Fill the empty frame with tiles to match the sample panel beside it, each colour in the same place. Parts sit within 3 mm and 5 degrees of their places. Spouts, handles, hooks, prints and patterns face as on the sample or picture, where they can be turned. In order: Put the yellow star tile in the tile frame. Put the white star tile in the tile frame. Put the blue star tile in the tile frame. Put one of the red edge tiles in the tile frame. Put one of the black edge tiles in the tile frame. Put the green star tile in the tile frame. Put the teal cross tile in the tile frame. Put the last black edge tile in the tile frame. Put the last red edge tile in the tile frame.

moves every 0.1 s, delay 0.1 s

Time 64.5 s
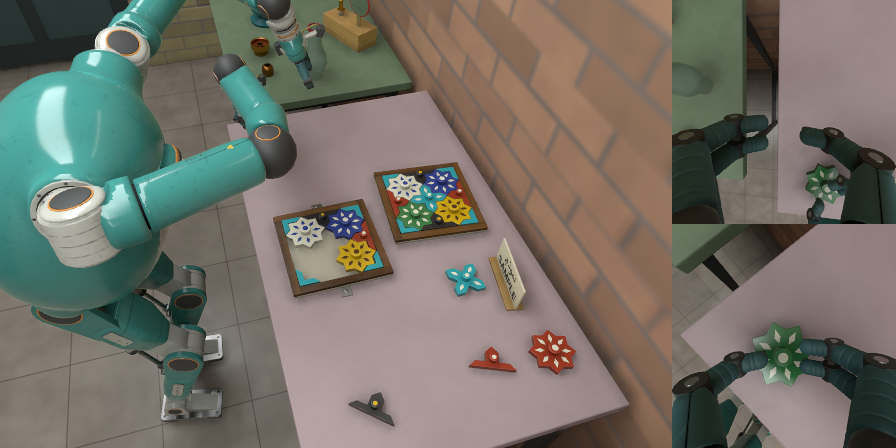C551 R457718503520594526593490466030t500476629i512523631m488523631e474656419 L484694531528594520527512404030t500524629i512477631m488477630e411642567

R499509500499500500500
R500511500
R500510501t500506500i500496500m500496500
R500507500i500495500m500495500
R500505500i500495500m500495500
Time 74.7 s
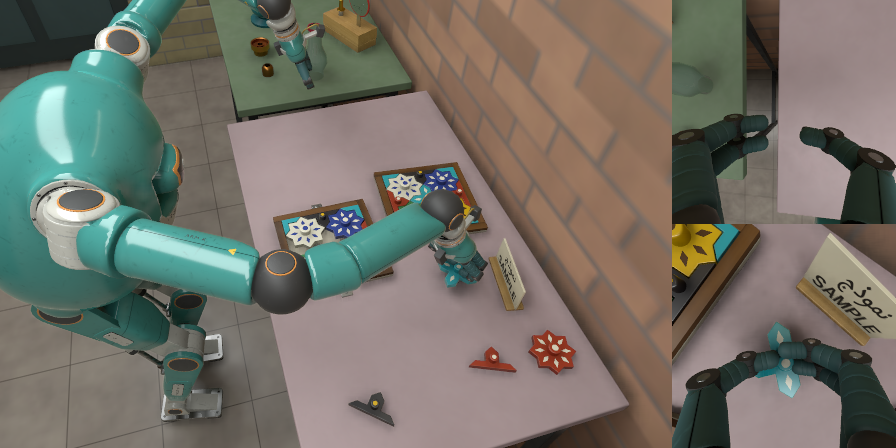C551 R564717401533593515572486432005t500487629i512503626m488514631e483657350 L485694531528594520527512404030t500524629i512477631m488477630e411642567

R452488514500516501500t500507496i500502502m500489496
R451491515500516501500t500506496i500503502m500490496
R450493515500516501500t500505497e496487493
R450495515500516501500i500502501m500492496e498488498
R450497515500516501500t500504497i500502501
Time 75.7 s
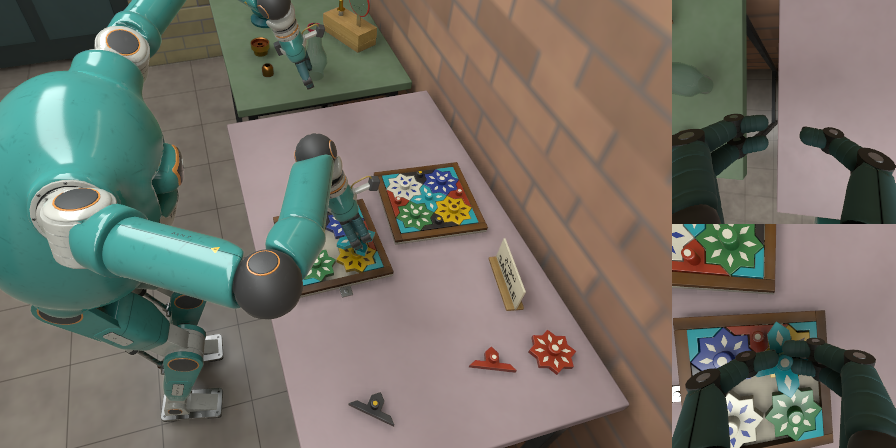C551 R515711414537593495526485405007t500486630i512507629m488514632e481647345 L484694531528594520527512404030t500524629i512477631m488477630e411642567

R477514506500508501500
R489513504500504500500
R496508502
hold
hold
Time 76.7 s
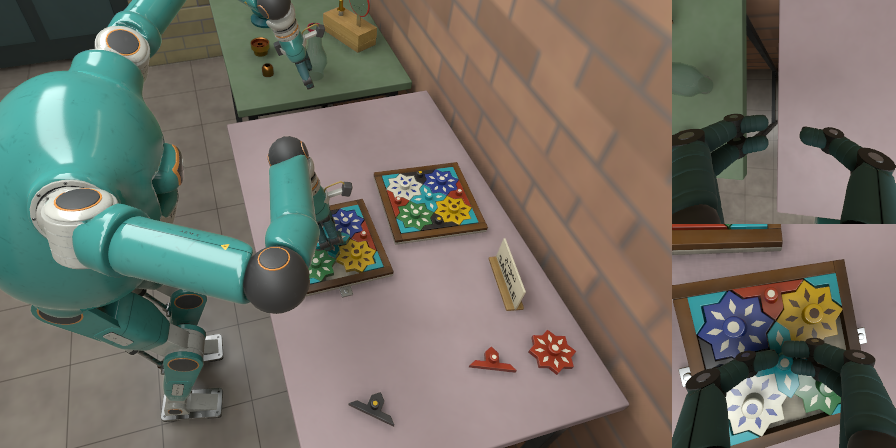C551 R502717418537593493513487402007t500486630i512506628m488514632e483651349 L485694531528594520527512404030t500524629i512477631m488477630e411642567

R500503500500500500500
R500504500
R500505500
R500506500
R500504500500501500500
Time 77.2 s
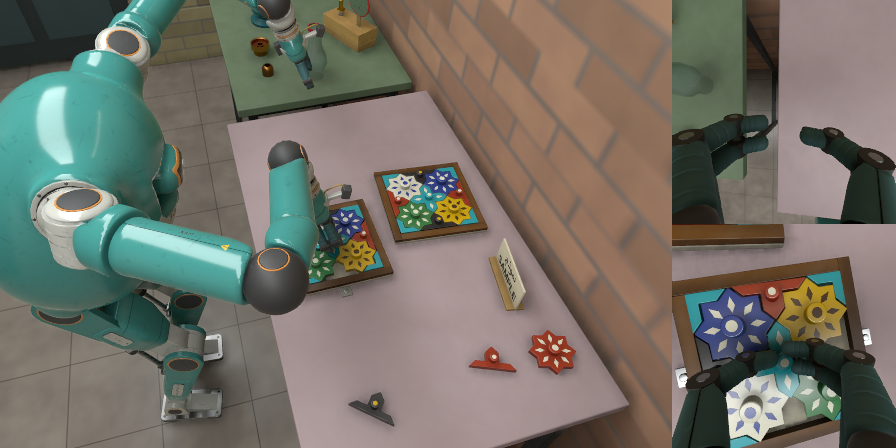C551 R502719418537593494514488402007t500486630i512506628m488514632e482651348 L484694531528594520527512404030t500524629i512477631m488477630e411642567

R500503500500502500500t500504497m500494497
R500501500500503500500t500502499m500498499
R500500500500503500500t500499500i500501500m500501500
R500499500500502500500t500498500i500502500m500502500
Rt500496500i500504500m500503500
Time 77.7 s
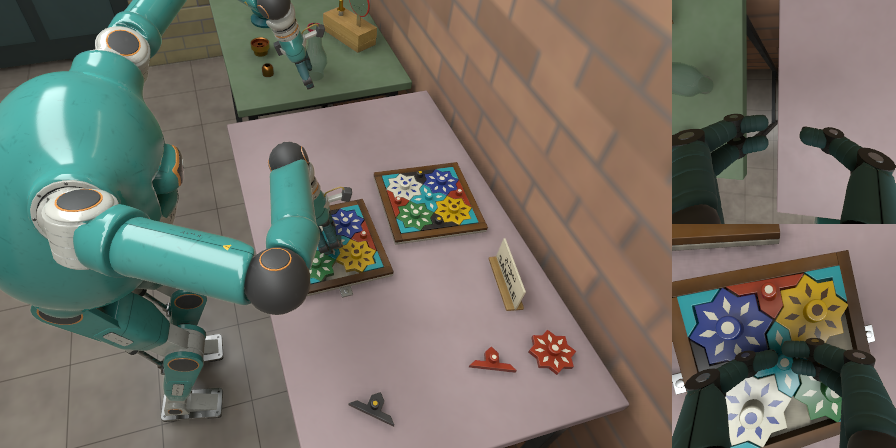C551 R502720418536593492510488401008t500485630i512506628m488515632e483652349 L484694531528594520527512404030t500524629i512477631m488477630e411642567

Rt500495500i500505500m500504500
Rt500495499i500510501m500505499
Ri500509502m500503499
Rt500499499i500507502
R500499499
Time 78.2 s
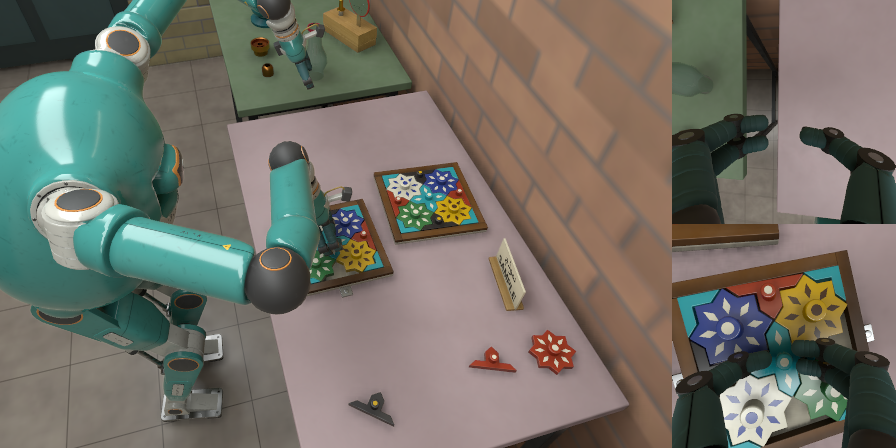C551 R502720418536593492509488401021t500479630i512515629m488519631e483652349 L484694531528594520527512404030t500524629i512477631m488477630e411642567

R500493497500501500500i500502501
R501487492500502500500
R504484480500505500500
R507484468500508501500
R510486457500511501500
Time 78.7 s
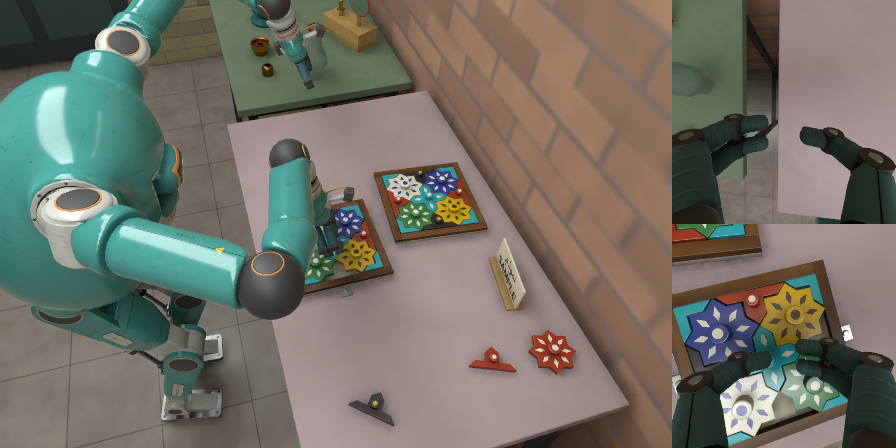C551 R503715412536593490504488401023t500479629i512519630m488520631e481650345 L484694531528594520527512404030t500524629i512477631m488477630e411642567

R511489451500513501500
R511493448500514501500
R512495448500514501500e476489468
R512497447500514501500
R512497447500514500500
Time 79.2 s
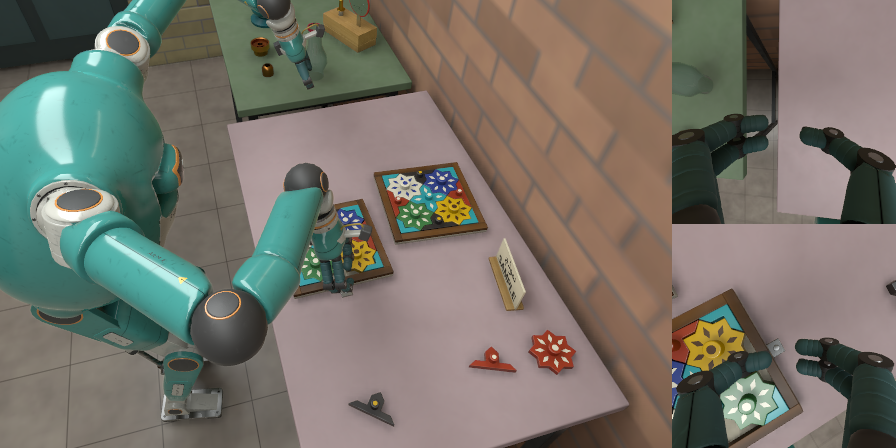C551 R509710385531593482480488403023t500479629i512519630m488520631e470645327 L484694531528594520527512404030t500524629i512477631m488477630e411642567

R512500447500514501500
R512500448500514501500
R512502447500514501500
R512503447500514500500
R512504448500514500500
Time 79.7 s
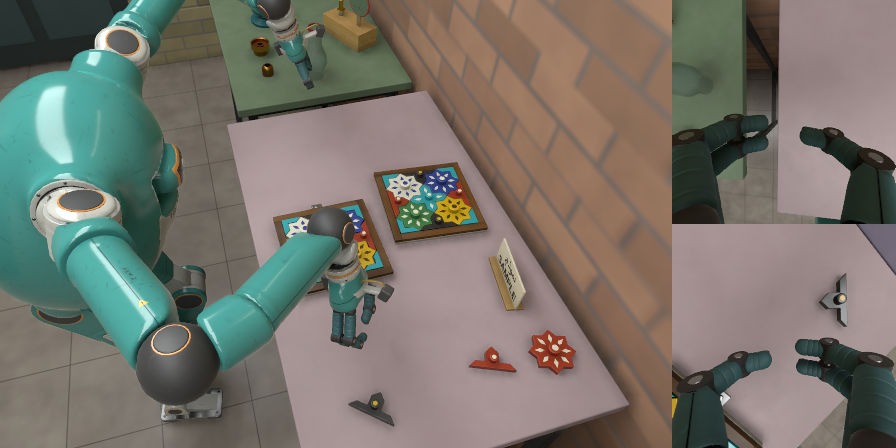C551 R516710357523594476456488411023t500479629i512519630m488520631e458643314 L484694531528594520527512404030t500524629i512477631m488477630e411642567

R512505448500513501500
R511507453500512501500
R509509460500510500500
R507510472500507500500e497499499
R504509483500505500500
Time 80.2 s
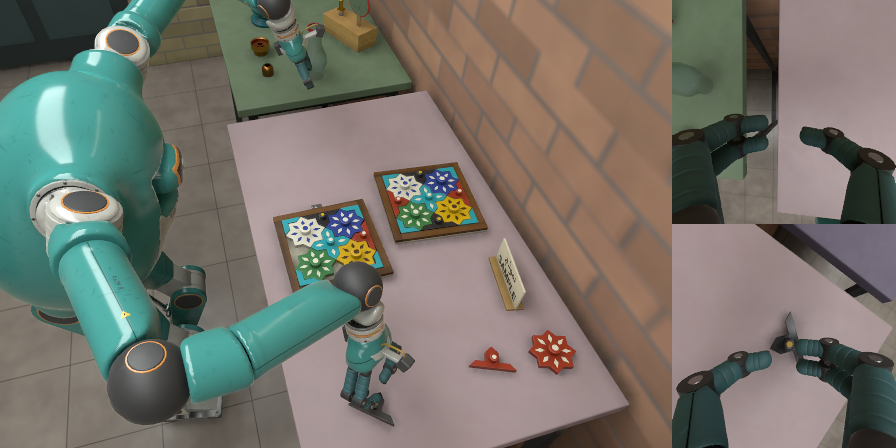C551 R521714332517594472438488423023t500479629i512519630m488520631e451643308 L484694531528594520527512404030t500524629i512477631m488477630e411642567

R502505493
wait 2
R500500500
R500501500
R500506501499500500500
R500512502498500500500
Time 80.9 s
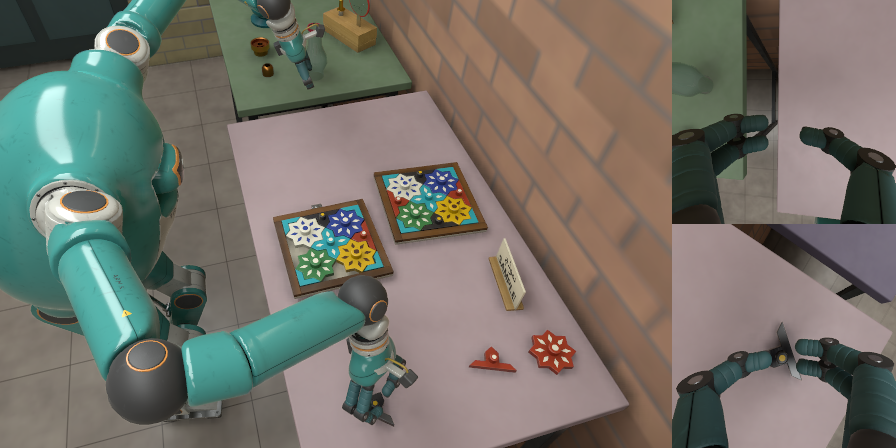C551 R522716329516594471435488425023t500479629i512519630m488520631e451643308 L484694531528594520527512404030t500524629i512477631m488477630e411642567

R500515501
R500514501t500505500i500496500m500495499
R500510500i500495500
R500506500t500505500i500495500m500495500
R500503500t500503500i500495500m500495500
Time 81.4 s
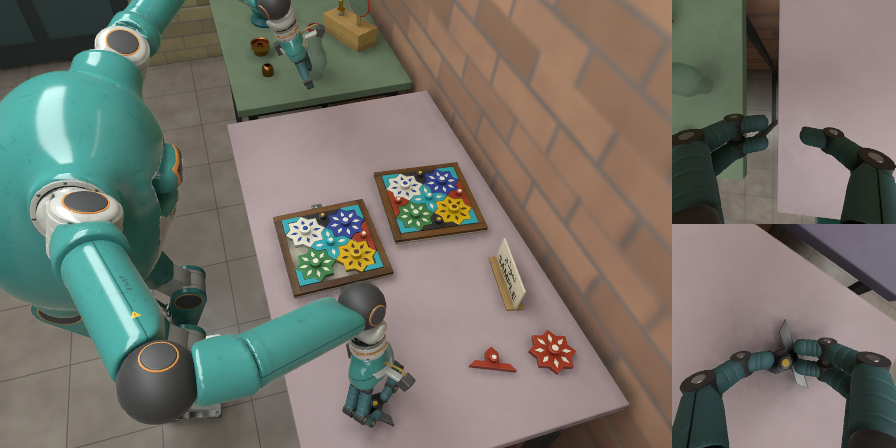C551 R522722330516594469435486425017t500483629i512516631m488517630e453645309 L484694531528594520527512404030t500524629i512477631m488477630e411642567

Rt500503500i500495500m500495500
Rt500500501
Rt500502498i500498498m500498499
Rt500506495i500496497m500495497
Rt500510493i500494495m500493495
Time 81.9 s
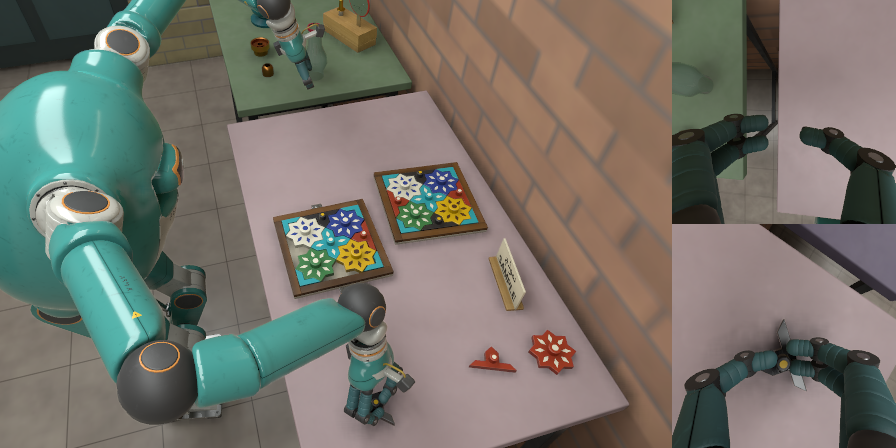C551 R522723330516594469435486425009t500485630i512510631m488512630e453645309 L484694531528594520527512404030t500524629i512477631m488477630e411642567

R500499500t500505497i500498499m500496498
R499494502500499500500t500504499i500500501m500495499
R499488507500498500500
R497484517500495500500i500500501
R494483528500492500500t500504498
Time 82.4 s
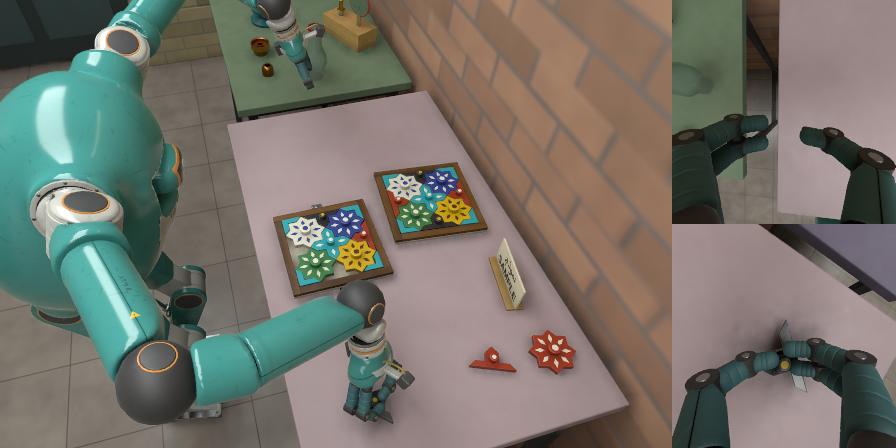C551 R522721331516594470436486424006t500486629i512507628m488513630e452645309 L484694531528594520527512404030t500524629i512477631m488477630e411642567

R492485538500489500500
R490487545500486501500
R490490548499485501500
R490492550500486500500i500500501e516498513
R490495550500486500500m500495499
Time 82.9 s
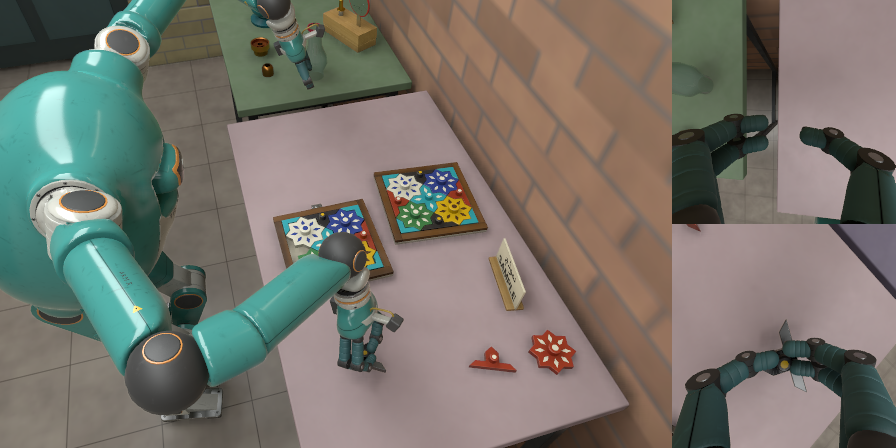C551 R517713351522594473454486412006t500486629i512507628m488513630e456643312 L484694531528594520527512404030t500524629i512477631m488477630e411642567

R489496549500485500500t500503499
R489498549500485501500
R490499549500486501500
R490501549500486500500t500503498i500501500m500496498e522503524
R490503548500486500500e522503527
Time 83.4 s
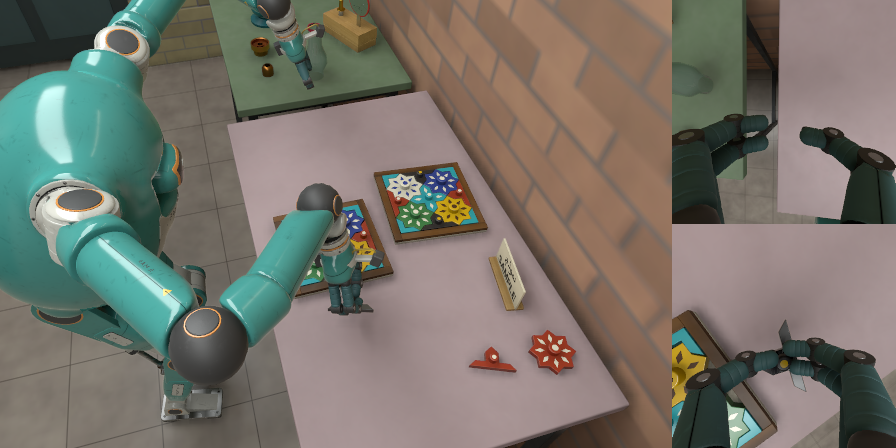C551 R512711378528594480479485403006t500486630i512507629m488512631e466645322 L484694531528594520527512404030t500524629i512477631m488477630e411642567

R491506543500487500500e520505527
R493508536500489500500t500502498m500497498
R495510524500492500500
R497510514501496501500
R499506506t500503499
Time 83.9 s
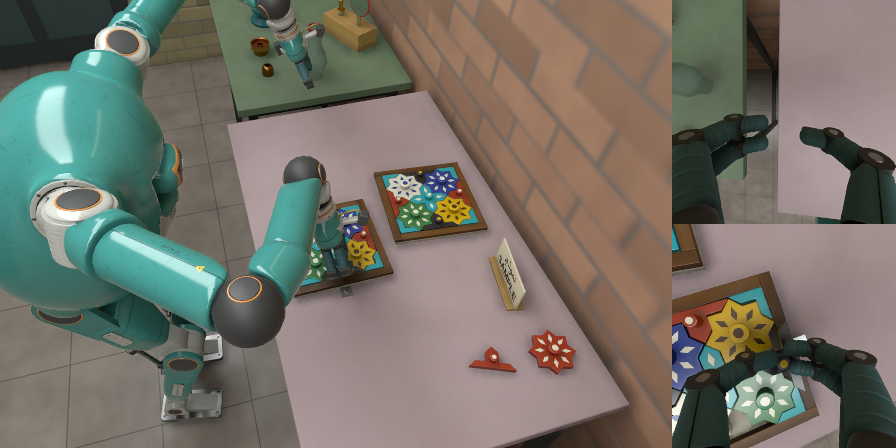C551 R507715399532594486500485401007t500486630i512508629m488512631e476647334 L484694531528594520527512404030t500524629i512477631m488477630e411642567

Rm500496499
R500500500
Rt500503498
R500500500500499499500m500496498
R500501500500496499500
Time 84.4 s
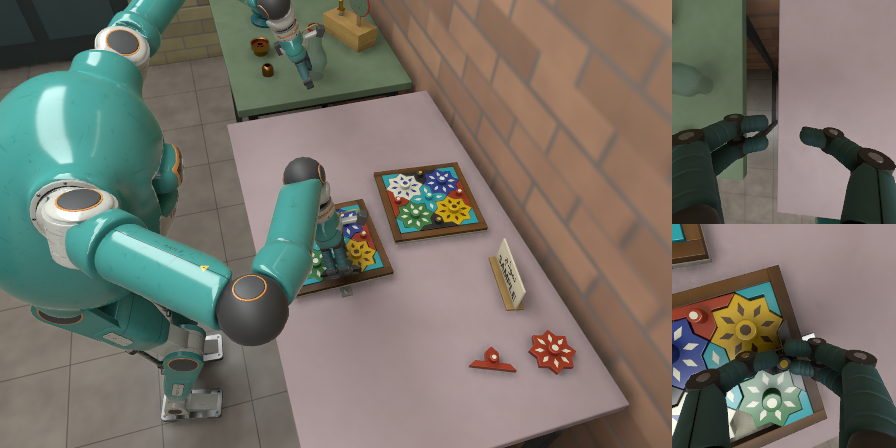C551 R507716400531594487501486401007t500486630i512508629m488512631e476649335 L484694531528594520527512404030t500524629i512477631m488477630e411642567

R500503499500494498500
R500503499
R500503499
R500504500
R500505500
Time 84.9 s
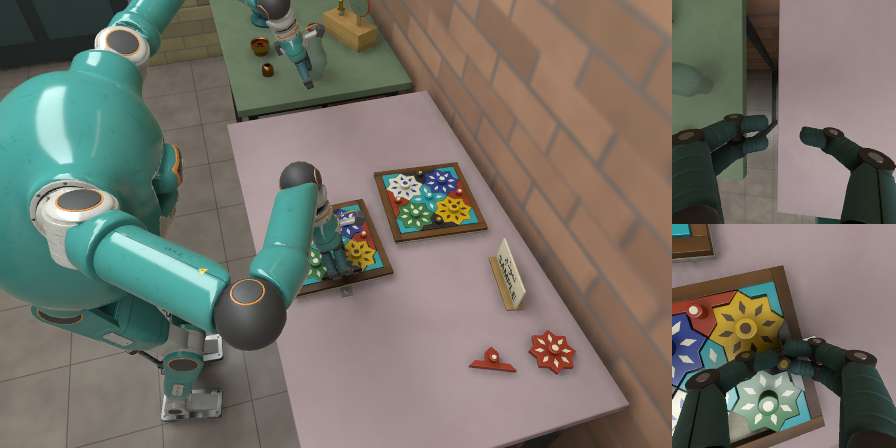C551 R507718400534593489507486401007t500486630i512508629m488512631e476649334 L484694531528594520527512404030t500524629i512477631m488477630e411642567

R500505500
R500505500
R500504500500501500500
R500503500500502500500t500502499m500497499
R500501500500503500500t500501500m500499500
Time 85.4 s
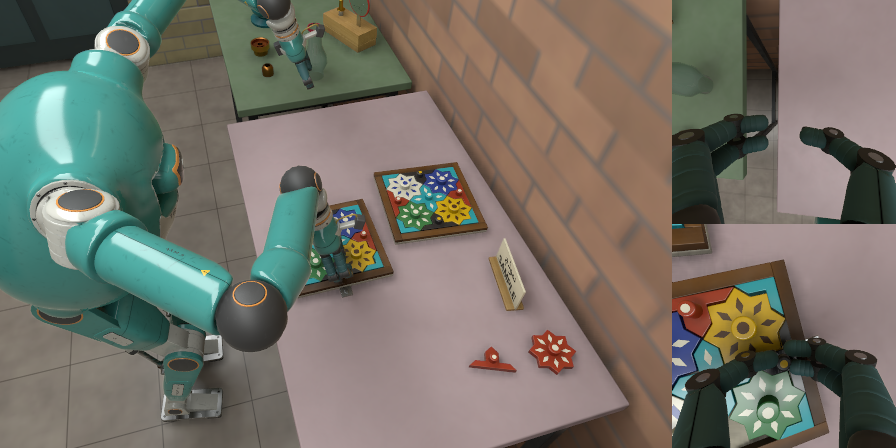C551 R507720400534593489506486401007t500486630i512508629m488512631e476651334 L484694531528594520527512404030t500524629i512477631m488477630e411642567

Rt500499500i500501500m500501500
R500499500500501500500t500498500i500503500m500502500
Rt500496499i500504500m500503499
R500499500t500495499i500505500m500504499
Ri500508501m500505500
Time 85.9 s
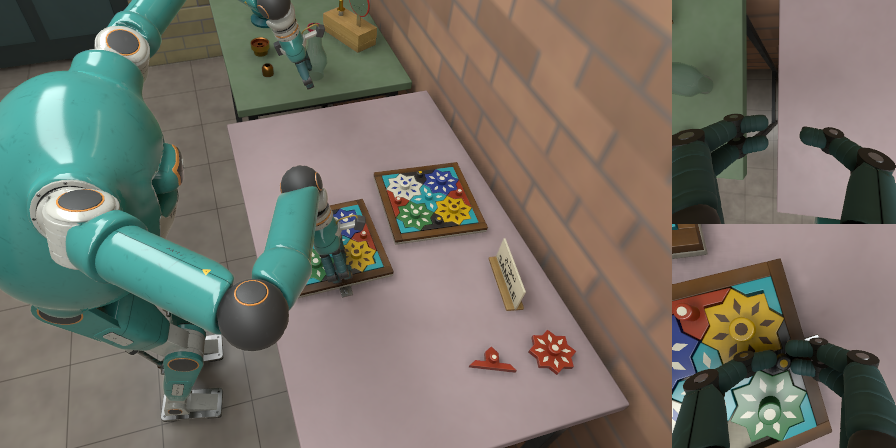C551 R507720400534593488503486401011t500483630i512510629m488514631e476651334 L484694531528594520527512404030t500524629i512477631m488477630e411642567

Ri500507501m500504500
hold
R500499500
R502494499
R505488496i500501500
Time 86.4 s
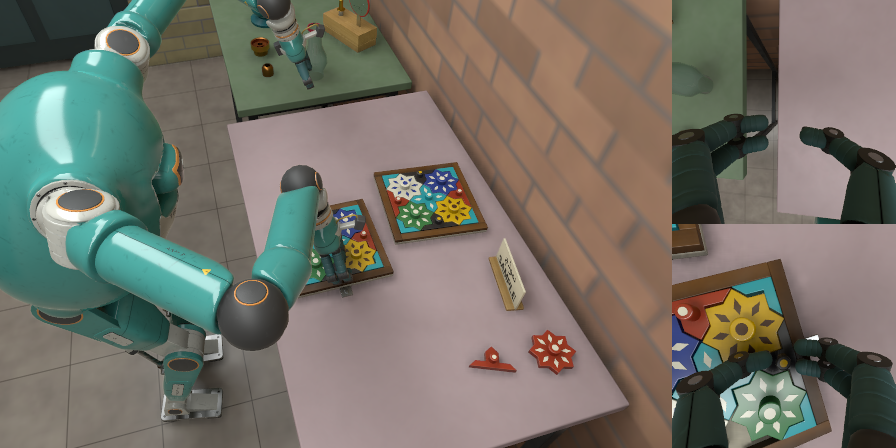C551 R507720400534593488503486401022t500480629i512518631m488519631e476651334 L484694531528594520527512404030t500524629i512477631m488477630e411642567

R515485490500498500500
R524484483500497500500
R533486477500496500500
R539488473500495500500
R542492472500494500500
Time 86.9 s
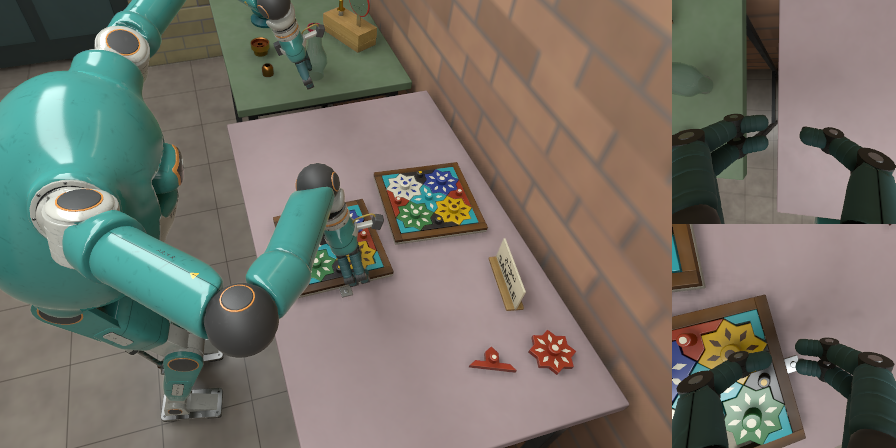C551 R517713393534593489507486401022t500479629i512519631m488519631e473647330 L484694531528594520527512404030t500524629i512477631m488477630e411642567

R543494471500494499500e494495493
R542497471500494499500e496498495
R543497471500495499500
R542500471500495500500
R543500471500494500500
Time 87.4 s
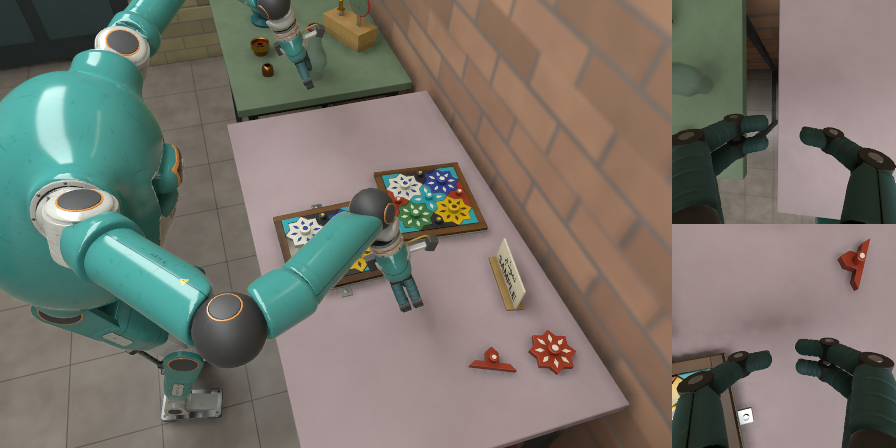C551 R540710378535593493517486403022t500479629i512519631m488519631e471646326 L484694531528594520527512404030t500524629i512477631m488477630e411642567

R542502471500494499500
R543503471500494499500
R543504471500494499500
R542506471500495499500
R538508474500495499500
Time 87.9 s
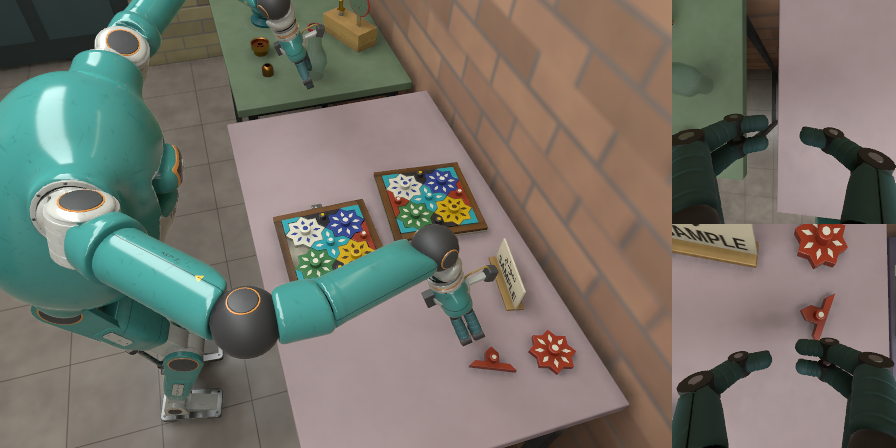C551 R563711363535594497528487405022t500479629i512519631m488519631e475651333 L484694531528594520527512404030t500524629i512477631m488477630e411642567

R531509479499496499500
R521510485499497499500
R513509491
R506506495
hold
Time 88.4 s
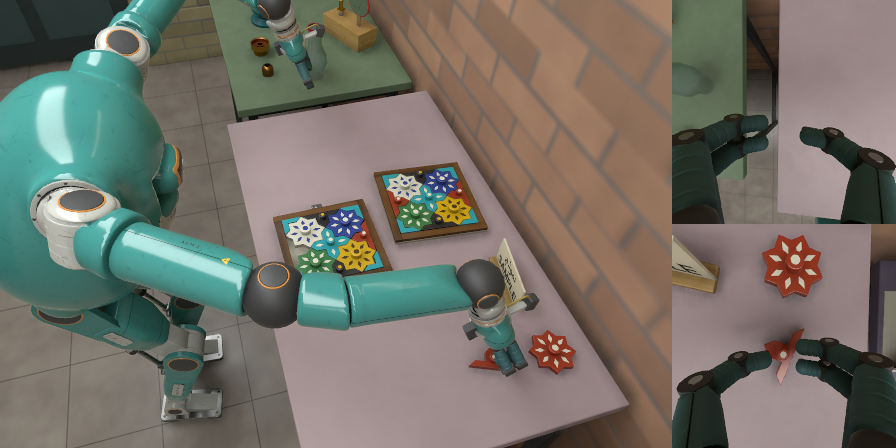C551 R577716354535594500534487407022t500479629i512519631m488519631e482657347 L485694531528594520527512404030t500524629i512477631m488477630e411642567

hold
hold
R500505501499500501500
R500511502
R500513503
R500512501t500505500i500496500m500496500
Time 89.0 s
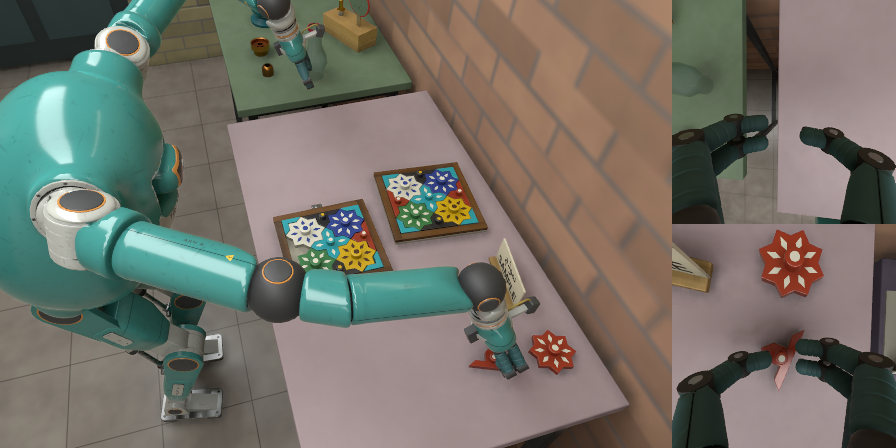C551 R578719354535594499534486407022t500479629i512519631m488519631e483659349 L484694531528594520527512404030t500524629i512477631m488477630e411642567

R500509500i500495500m500495500
R500506500t500505500i500495500m500495500
Rt500503500i500495500m500495500
R500501500t500503500i500495500m500495500
hold
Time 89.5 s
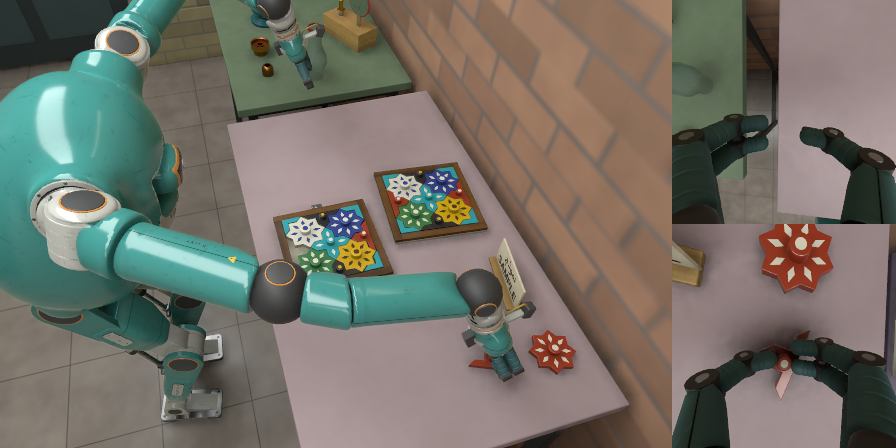C551 R578723354535594499534486407013t500484629i512514631m488514631e483661350 L484694531528594520527512404030t500524629i512477631m488477630e411642567

Rt500500499i500499499m500498499
Rt500504496i500497497m500495496
Rt500508494i500494496m500492495
R500499500t500510494i500494496m500492495
R497494502500501500500t500510495i500494498m500490496
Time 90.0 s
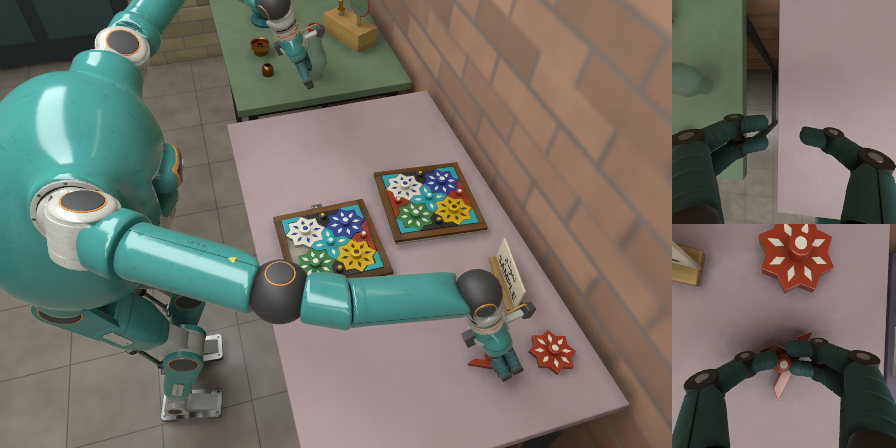C551 R578723354535594499534486407007t500486628i512509628m488512630e483661350 L484694531528594520527512404030t500524629i512477631m488477630e411642567

R492489505500502500500t500510495
R483485511500506500500m500489495
R475485517500509500500t500508496i500499501m500489496
R466486522500512500500t500506496i500501501m500490496
R459488526500514501500t500505497i500502502m500491497
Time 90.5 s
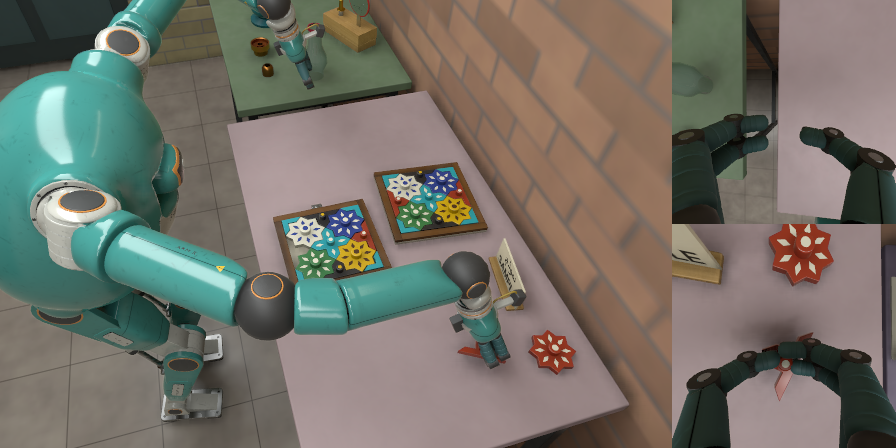C551 R571718358535594495526485405003t500487629i512503626m488513631e479656340 L485694531528594520527512404030t500524629i512477631m488477630e411642567

R455490528500515501500t500504498i500503502m500493497
R455492529501516501500t500502498i500504502
R455493529501516501500t500502499m500494498e495487494
R456494530500516501500t500502499i500503501m500495498
R455495530500516501500
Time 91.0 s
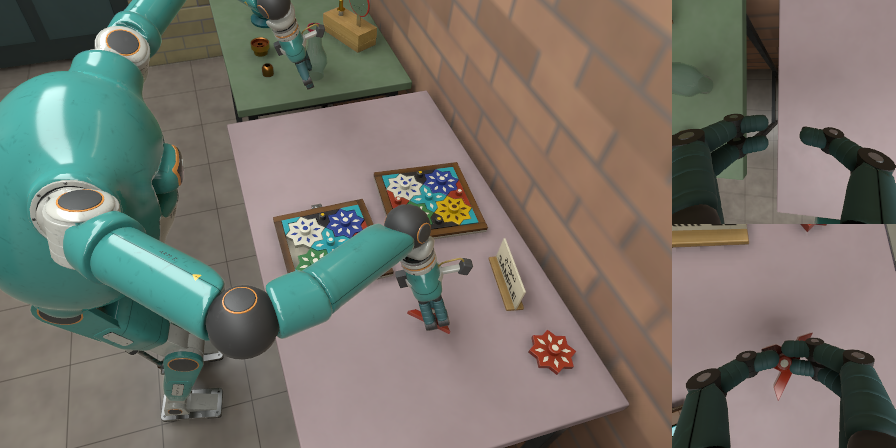C551 R548712372533593486499485401006t500486630i512507629m488512631e473648330 L484694531528594520527512404030t500524629i512477631m488477630e411642567

R455496530500516501500t500503498
R456497529500516501500
R456498530501516501500t500504498i500499500m500495498
R455499529501516501500
R455500529500516501500t500505497m500494497
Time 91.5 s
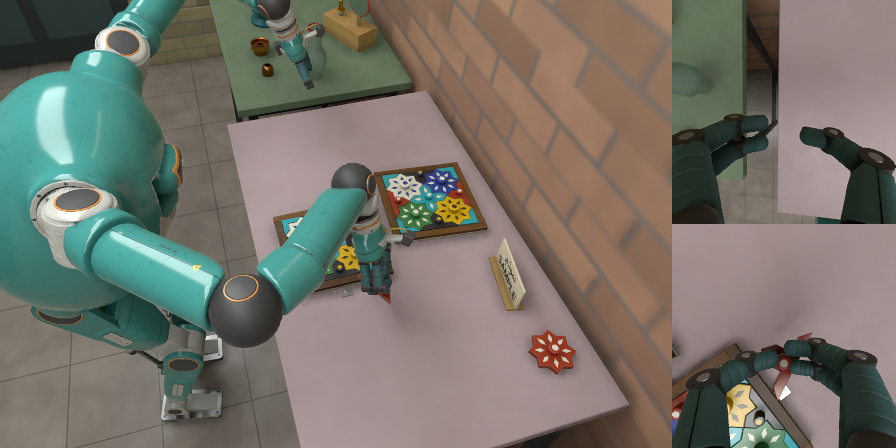C551 R524710387527593477471485406007t500486630i512508629m488512631e475645333 L484694531528594520527512404030t500524629i512477631m488477630e411642567

R456501529500517501500t500504497e511498521
R456502529500517501500
R456503528500516501500
R457505528500516501500t500504498m500495498
R461508525500515500500e510498530
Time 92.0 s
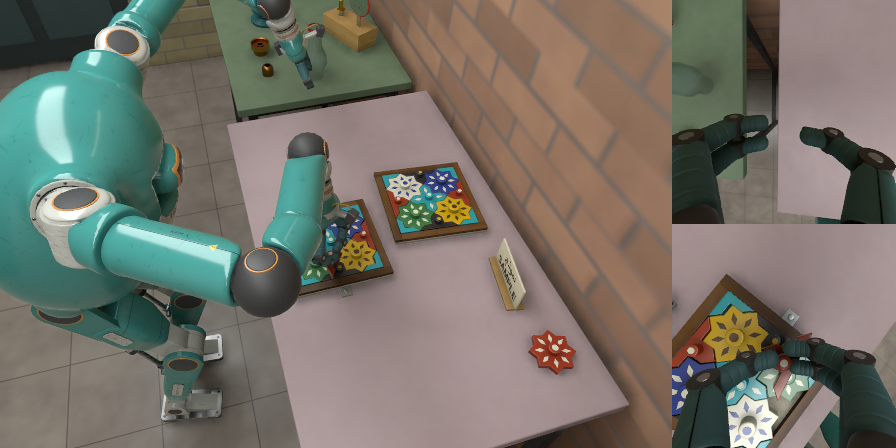C551 R499711402519593470444485418006t500486630i512507629m488512631e481646345 L484694531528594520527512404030t500524629i512477631m488477630e411642567

R466511521500512500500e508495528
R477512515500508501500e505499520
R487512508500505501500e504507512
R495507503e501504505
Rt500503498
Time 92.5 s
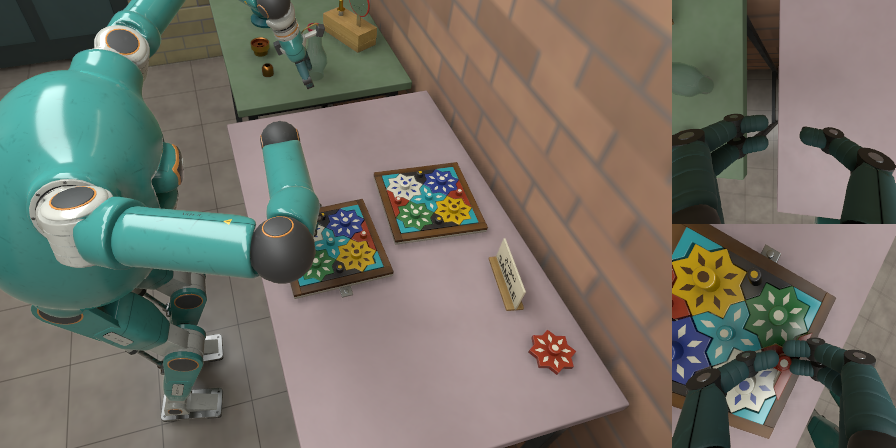C551 R485715411514593467431485430006t500486630i512507629m488512631e484646357 L484694531528594520527512404030t500524629i512477631m488477630e411642567

hold
hold
R500501500501498499500
R500502500501496497500
R500503500
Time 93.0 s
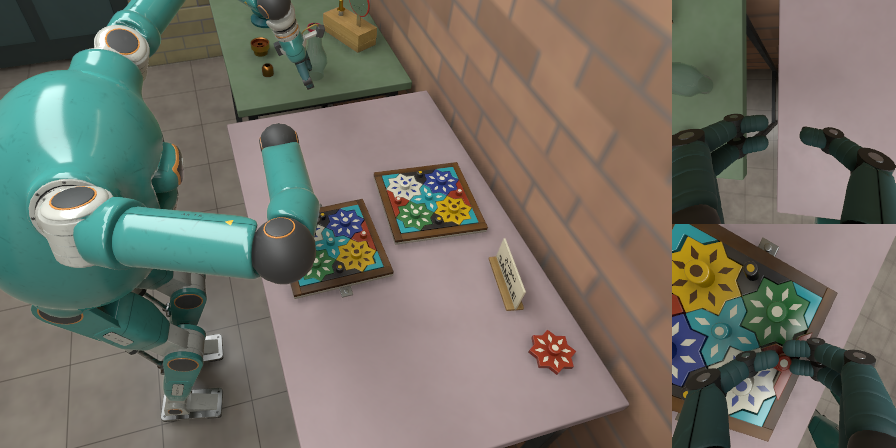C551 R484717411514593467430485430006t500486630i512507629m488512631e484647357 L485694531528594520527512404030t500524629i512477631m488477630e411641567

R500503500500498499500
R501504500
R500505500
R500505500
R500505500
